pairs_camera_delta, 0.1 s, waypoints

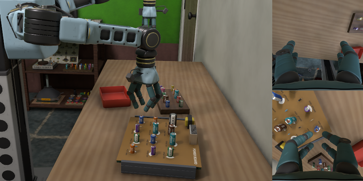R 27 46 990, -2 94 35, -81 -22 55, 23, tips 19 -20 131, 19 19 131, -19 19 131, -19 -19 131. L 60 -277 1470, -2 94 35, 8 35 -93, 112, tips 19 66 131, 19 -66 131, -19 -66 131, -19 66 131. Base. Camera 480, 2 -94 -35

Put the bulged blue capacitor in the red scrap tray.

R: position x=+2 y=+30 z=+8 rotation rx=-0.2 ry=+0.2 rz=+0.1 grip=+1 thumb thumb_x=+0 thumb_y=+0 thumb_z=+0 index index_x=+0 index_y=+0 index_z=+0 middle middle_x=+0 middle_y=+0 middle_z=+0 ring ring_x=+0 ring_y=+0 ring_z=+0 | L: position x=+1 y=+0 z=+0 rotation rx=+0.0 ry=+0.0 rz=+0.0 | base forward=+0 left=-1 turn_left=+0.0
